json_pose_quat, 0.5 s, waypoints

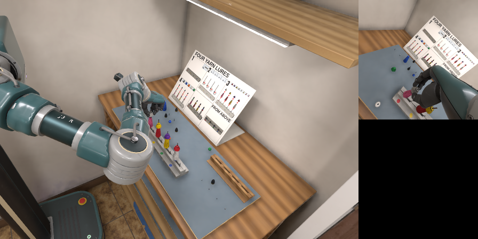R 506 -22 138, 1 3 -100, 92 39 2, 13, tips 15 30 124, 24 58 126, 6 58 125, -10 41 60, -22 41 54. Camera 239 -706 750, 39 65 -66, 89 -44 10
{"arm": {"position": [0.506, -0.022, 0.138], "rotation": [0.002, -0.553, -0.833, -0.014], "gripper": 0.013, "thumb": [0.015, 0.030, 0.124], "index": [0.024, 0.058, 0.126], "middle": [0.006, 0.058, 0.125], "ring": [-0.010, 0.041, 0.060], "little": [-0.022, 0.041, 0.054]}}

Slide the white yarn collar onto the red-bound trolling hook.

{"arm": {"position": [0.506, -0.022, 0.128], "rotation": [0.001, -0.553, -0.833, -0.018], "gripper": 0.000, "thumb": [0.017, 0.036, 0.123], "index": [0.023, 0.055, 0.125], "middle": [0.006, 0.056, 0.125], "ring": [-0.010, 0.041, 0.061], "little": [-0.021, 0.041, 0.055]}}
